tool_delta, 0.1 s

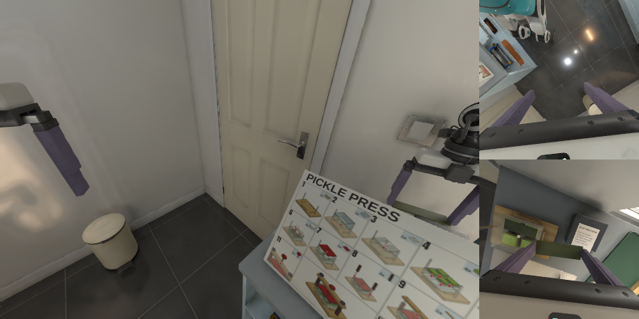R 504 354 332, 0 100 0, 83 0 -55, 118. L -346 189 210, 0 100 0, -97 0 -26, 128. Base. Camera 522, 0 51 86, 100 0 0

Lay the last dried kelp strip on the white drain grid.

R500501500500500500498 L500499500500500500500 B500500520
